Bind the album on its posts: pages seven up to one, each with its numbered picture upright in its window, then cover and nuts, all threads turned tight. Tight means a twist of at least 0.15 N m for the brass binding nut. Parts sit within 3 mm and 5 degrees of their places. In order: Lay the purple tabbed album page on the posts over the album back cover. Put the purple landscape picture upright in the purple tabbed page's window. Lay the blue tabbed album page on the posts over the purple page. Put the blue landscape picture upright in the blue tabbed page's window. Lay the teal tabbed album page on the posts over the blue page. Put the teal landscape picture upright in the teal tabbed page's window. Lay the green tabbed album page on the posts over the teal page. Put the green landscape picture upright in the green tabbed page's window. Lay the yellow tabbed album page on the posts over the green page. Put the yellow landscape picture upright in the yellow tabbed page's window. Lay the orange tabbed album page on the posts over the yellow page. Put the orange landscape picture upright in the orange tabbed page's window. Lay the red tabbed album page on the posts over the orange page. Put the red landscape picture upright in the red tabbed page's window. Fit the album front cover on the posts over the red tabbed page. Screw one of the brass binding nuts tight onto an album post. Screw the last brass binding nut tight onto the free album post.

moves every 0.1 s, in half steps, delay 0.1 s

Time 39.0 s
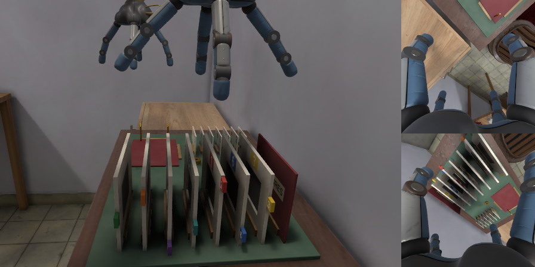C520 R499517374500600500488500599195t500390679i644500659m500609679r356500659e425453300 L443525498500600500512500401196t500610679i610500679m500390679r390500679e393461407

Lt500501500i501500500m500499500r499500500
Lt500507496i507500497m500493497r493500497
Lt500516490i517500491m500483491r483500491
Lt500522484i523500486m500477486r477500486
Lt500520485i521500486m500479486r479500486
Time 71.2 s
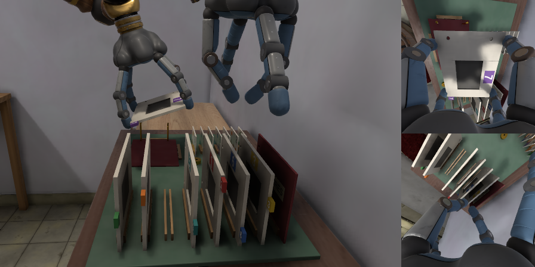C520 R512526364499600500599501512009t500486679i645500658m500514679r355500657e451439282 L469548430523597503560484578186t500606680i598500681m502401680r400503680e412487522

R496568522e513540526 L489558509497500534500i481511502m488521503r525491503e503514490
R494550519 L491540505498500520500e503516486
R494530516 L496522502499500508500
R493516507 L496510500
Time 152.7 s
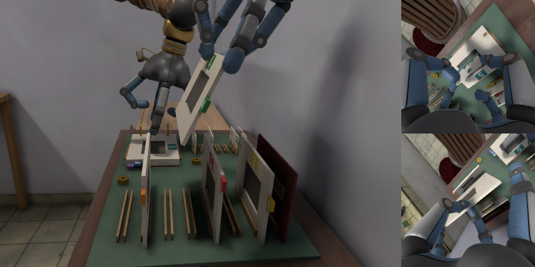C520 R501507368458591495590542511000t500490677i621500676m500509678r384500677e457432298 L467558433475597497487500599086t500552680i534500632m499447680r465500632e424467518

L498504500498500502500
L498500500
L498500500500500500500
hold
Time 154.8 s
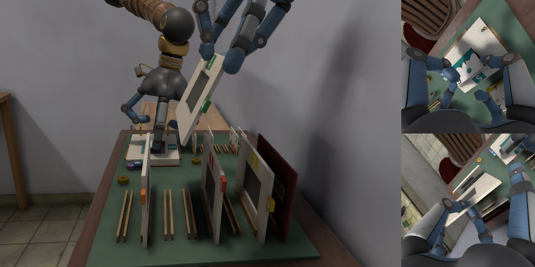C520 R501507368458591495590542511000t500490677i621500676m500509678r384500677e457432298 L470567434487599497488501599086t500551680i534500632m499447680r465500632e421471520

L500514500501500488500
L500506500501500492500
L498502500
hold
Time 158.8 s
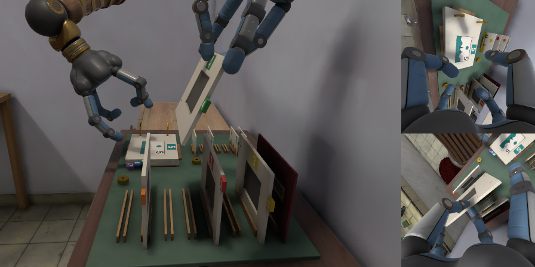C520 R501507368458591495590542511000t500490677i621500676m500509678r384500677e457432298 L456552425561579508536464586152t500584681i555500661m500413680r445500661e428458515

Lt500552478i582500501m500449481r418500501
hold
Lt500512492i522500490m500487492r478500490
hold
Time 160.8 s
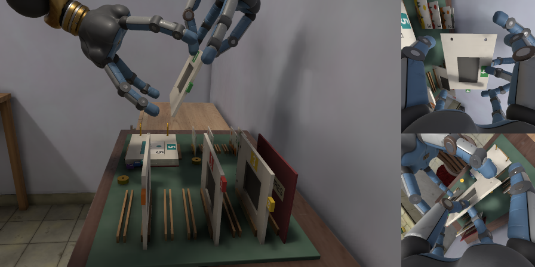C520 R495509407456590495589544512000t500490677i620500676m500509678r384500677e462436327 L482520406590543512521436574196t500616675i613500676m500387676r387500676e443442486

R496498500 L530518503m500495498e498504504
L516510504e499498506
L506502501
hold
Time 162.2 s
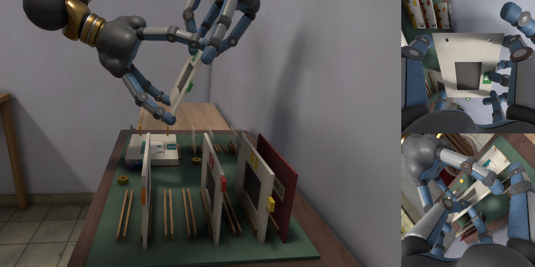C520 R495509407456590495589544512000t500490677i620500676m500509678r384500677e462436327 L487523406590543511522436574190t500605678i604500679m500396679r395500679e442442487

Lt500506499i496501501m500504501r505500501
Lt500498502i489501504m498512504r513499504
Lt500490504i480501505m497521505r522499505
Lt500487504i475500504m498526504r527499505
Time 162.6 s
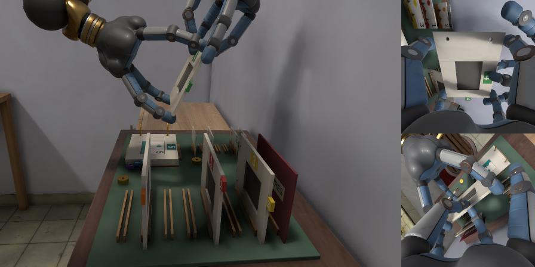C520 R495509407456590495589544512000t500490677i620500676m500509678r384500677e462436327 L487523406590543511522436574188t500607679i599500680m502399679r398501679e442442487

Lt500489503
Li478502503
Li479503503r525497504
Li479504503m496523504
Rt500515490m500478485 Lr524496504
Rt500505497m500492496
Rt500499500m500501500 Li479504503m495523503
Rt500499500m500501500
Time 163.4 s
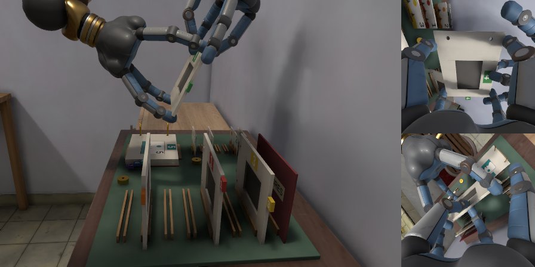C520 R495509407456590496589544512001t500489678i620500676m500510678r384500677e462436327 L487523406590543511522436574185t500606679i597498680m503402680r400502680e442442487

Rt500499499m500501499
Li479505503m494523503r524495504
R496498500
R498496500
R500490500m499499500
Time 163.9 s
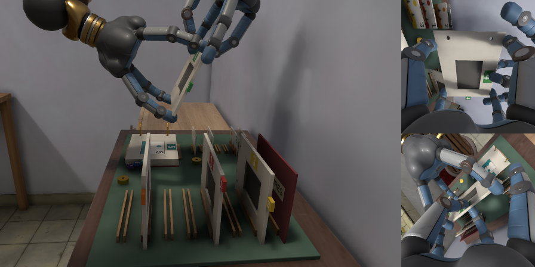C520 R495509407456590495589544512005t500488677i620500676m501513678r384500677e462436327 L487523406590543511522436574185t500606679i597499680m503402680r400502680e442442487

R506480497 Li479506503m493522503r524494503
R513474489500500498500t500501500m499498499 L496502500
R523478472501500492500 L492508503500500504500
R533488451502500484500t500500501i509500494m500501500r489500494 L485514509499500508500
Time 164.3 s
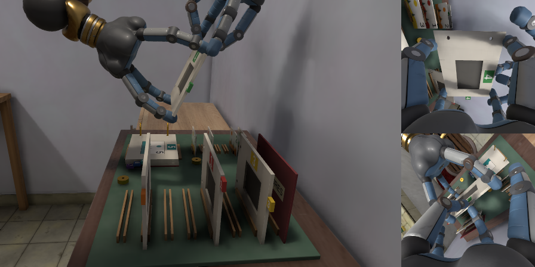C520 R499505405458591496590542512003t500489677i620500676m500511678r384500677e462433326 L486524407589544511522437574185t500607679i597499680m503402680r400502680e442442487

R538502427500500478500t500498502i514500491m500502501r483500491e490484441 L477520524498500520500i479506503m491522503r524493504
R539514414500500476500i515500490r483500490e485488426 L472524537497500534500
R541520410503500474500t500498501i516500489m500502501r485500490e484492422 L469524551495500544500
R541518410503500472500i512500491r487500490e480492420 L468524561495500550500
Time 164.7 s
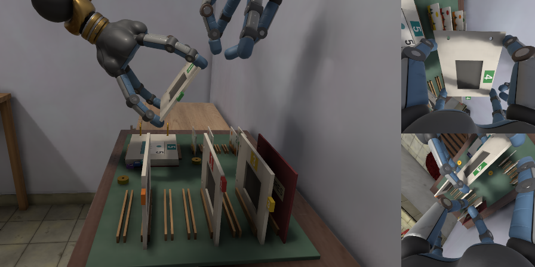C520 R509507387475597497596525512007t500487679i637500665m500513678r366500666e459430309 L481530414577563510536445576185t500607679i597499680m503402680r400502680e437440500

R541520410503500472500i508500493r490500493e478498421 L465526563494500554500
R539524412503502474500i504500496r493500495e477504427 L466530559494502554500i479507503m491522503r524492503
R534534425502502478500e480510442 L471540549492502554500
R528546445502500480500r499500499 L478550538492500554500
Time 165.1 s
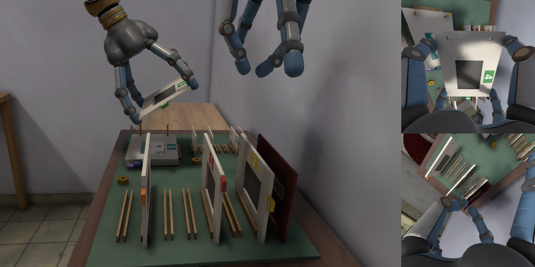C520 R519514369494600500599506512008t500486679i645500658m500514679r355500658e454429292 L472539427546589505554467578185t500607679i597499680m503402680r400502680e427433516

R517566474499500488500 L483562526494500554500
R504584496499500494500e508548505 L486572517495500552500
R499586512e512550517 L491570509495500546500t500488503i479508502m490522503r524491503
R496574522e513544526 L491560507497500534500
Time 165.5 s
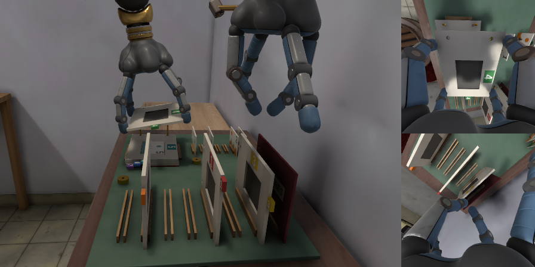C520 R522531366500600500599500512008t500486679i646500658m500514679r354500658e454438290 L468554430510600501561493579185t500607679i597500680m503402680r400502680e426439518

R494558521e511536525 L491540505498500520500e509536491
R492540517 L494522503499500508500e504522496
R493522513 L496508502e505512492
R495512508 Le502508498
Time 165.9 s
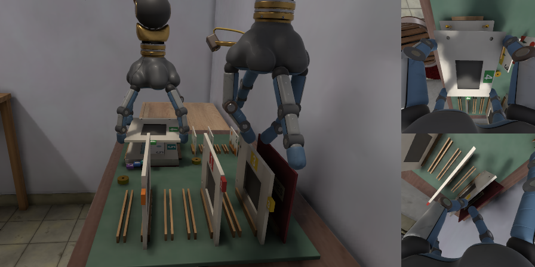C520 R521541370500600499599500512008t500486679i646500658m500514679r354500658e456443293 L467561431500600499562500579186t500607679i597500680m503402680r400502680e427444517

Li479509503m489522503r524490503
hold
hold
hold
R496504502 L498500504500498500500
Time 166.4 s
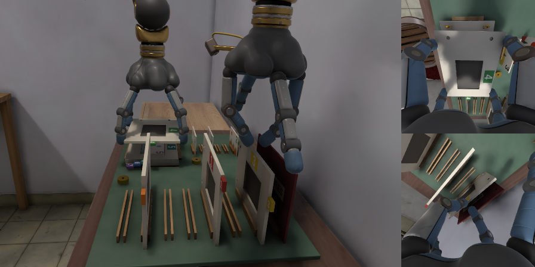C520 R522542370500600500599500512008t500486679i646500658m500514679r354500658e456443293 L467561431501600499562500579186t500607679i597500681m502402680r400502680e427445517

R496512502 L497500510
R498518500 L494502517500498502500
R498522500 L494504519500496502500
R498522502 L496506516i480510502m488522503r525489503
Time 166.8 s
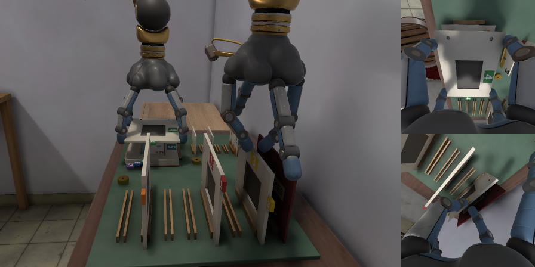C520 R521546371500600500599500512008t500486679i646500658m500514679r354500658e456446294 L467562434499600499560501580186t500607679i597500681m502402680r400502680e425445519

R498516500 L497508510
R498508500 L495510506e502508496
R496504500 L496512502e505508492
L498514500e505508494
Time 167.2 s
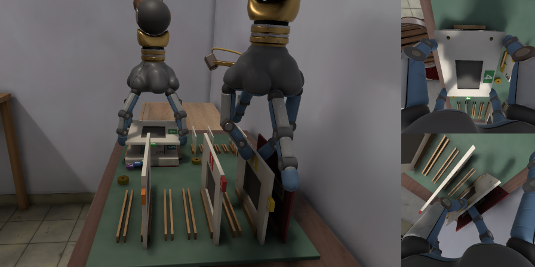C520 R521548371500600499599500512008t500486679i646500658m500514679r354500658e456448294 L466564436499600499560501580186t500607679i597500680m502402680r400502680e425446520

Re501510506 L498516500e505514494
L498512500
L498504500
Li480511502m487522502r524488503
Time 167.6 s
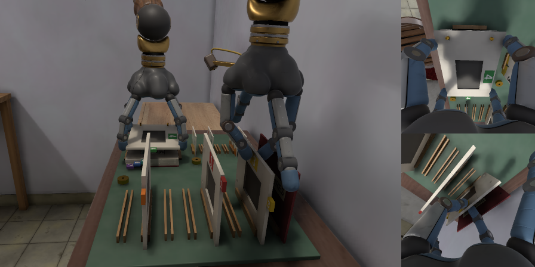C520 R521548371500600500599500512008t500486679i646500658m500514679r354500658e456448294 L466567436499600499560501580186t500607679i597500680m502402680r400502680e425448519

L498498500
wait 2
Rt500505500m500495500 L498504500
L498510500
Rt500505500m500495500 L498518500
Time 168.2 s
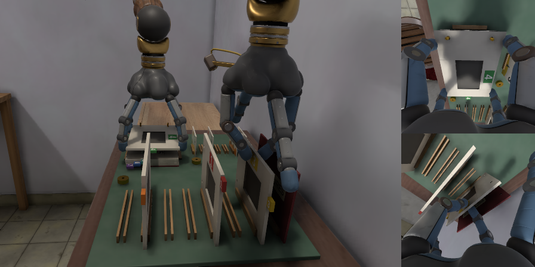C520 R521548371500600500599500512004t500488679i646500658m500512679r354500658e456448294 L466568436499600499560501580186t500607679i597500680m502402680r400502680e426449519

Rt500504497i500500501m500493496 L498520500
Rt500512492i495500504m500481488r505500504 L496516500i481511502m486522502
Rt500520486i492500506m500471478r507500506 L498508500
Rt500522485i492500506m500470477r508500506 L498502500
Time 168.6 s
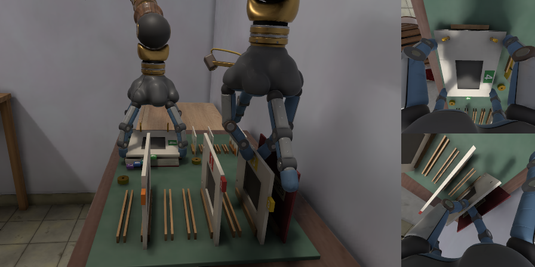C520 R521549371500600499599500512000t500490679i643500660m500510679r357500660e456448294 L466572436499600499560501580186t500607679i597500680m502402680r400502680e426452518

Ri492500506m500470478r508500506
Ri492500506r508500506 L498500502
Ri492500505r508500505
Ri492500505r508500505
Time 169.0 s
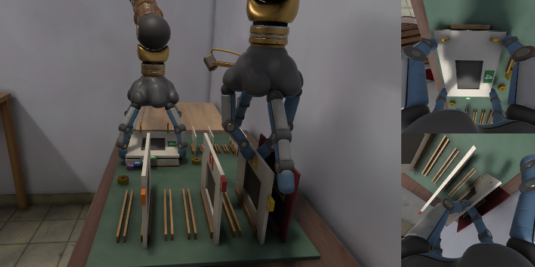C520 R521548371500600500599500512000t500491678i633500667m500509678r366500667e456448294 L466572436499600499560501580186t500607679i597500680m502402680r400502680e426452518

Ri492500505r508500505
R498492500i492500504r508500505 Lt500494502i490504502m496511502r512496502
R498484500i492500504r509500505 L498500500t500499500i500500501m500500501r500500501
R498468500i493500504e502484504 Lt500501500i501500500m500499500r499500500
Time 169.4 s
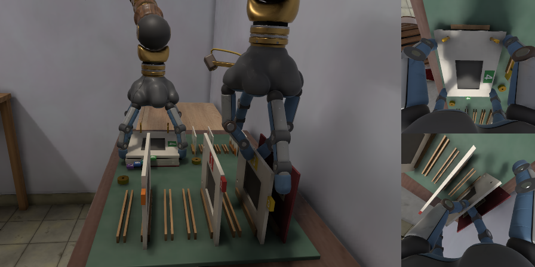C520 R521548371500600500599500512000t500491678i623500673m500509678r376500673e456447294 L466572436499600499560501580187t500607679i598500680m503402680r399502680e426452518

R498446500e500470502 L498496500t500502500i501501500m499499500r499499500
R498422500i495500503r504500501e500460502 L498478500t500502500i501501500m499499500r498499500
R496402500e498454500 L498454500t500502500i502501500m499498500r497499500e502468500
R496392500e498452502 L504436500500494498500t500507498i512501498m498488498r490498498
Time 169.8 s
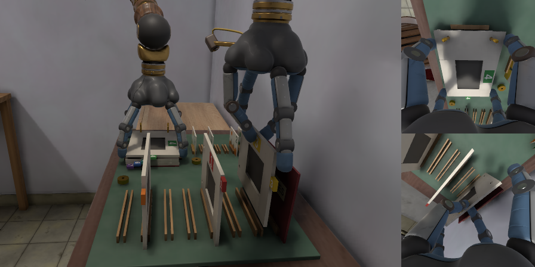C520 R522535371500600500599500512000t500491678i617500677m500509678r383500676e455438292 L466569436499600499560501580192t500610679i600499680m503399680r396503680e425448519

R496392500e497448506 L518428504498486496500t500510495i516500495m498484495r486498495
R486406499499500508500e499462510 L537440508499474494500t500507496i513500495m498487495r489499495
R468426497498500522500e504480519 L557458514497460490500i507500496r494499497
R450454495496500536500e511494531 L569472515497450488500t500499500
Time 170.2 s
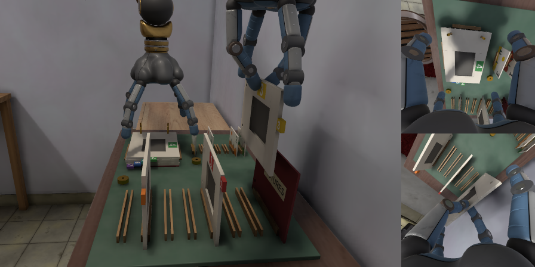C520 R519513370496600499599504512000t500491678i616500677m500509678r384500676e454428292 L473556437504600499547499588196t500619674i615500676m501384675r384501675e424441521

R432476493495500546500e516514536 L575476516497448488500i502500499
R428490493495500546500e517524534 L575478516497450488500
R440496494496500540500 L571478515497450486500
R458498496497500526500 L559480512497456486500
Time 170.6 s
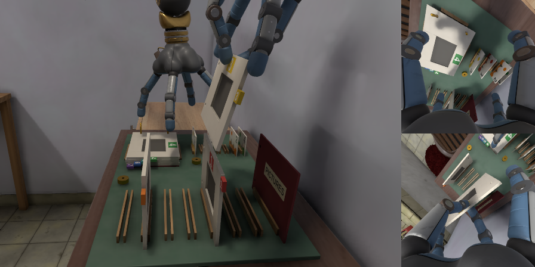C520 R505508368466594496593534512000t500491678i615500677m500509678r384500676e456430296 L490551441513599500509499600196t500618675i618500675m500383675r382500675e425440520

R478498498499500512500 L543484508499468490500
L524490504499482494500
hold
R496500500498500502500 L500498500500500498500
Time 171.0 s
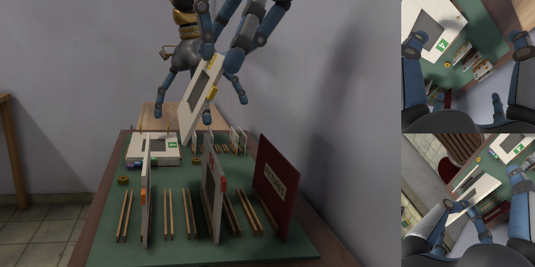C520 R501507368459591495590541511000t500491678i615500677m500509678r384500676e456431297 L498548443519598502487500599196t500618675i618500674m500383675r382500675e425441519

hold
hold
R498498500 Lt500492504i496500502m500504502r504500502
Lt500458515i477499510m499523510r523499510
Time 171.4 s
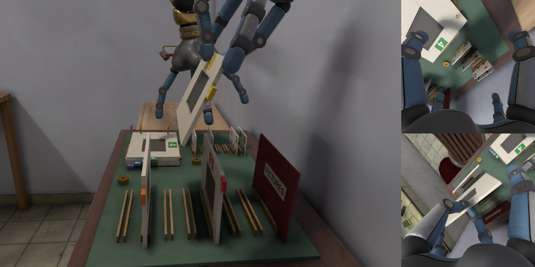C520 R501507368458591494590542511000t500491678i615500677m500509678r384500676e456431298 L499548443519598502488500599196t500618675i618500675m500383675r383500675e425441519

Lt500420514i451497516m499549516r548498516
Lt500393496i429495513m499570513r571497513
Lt500397471i438496506m499562506r566497505
Lt500433469i460498500r540498500
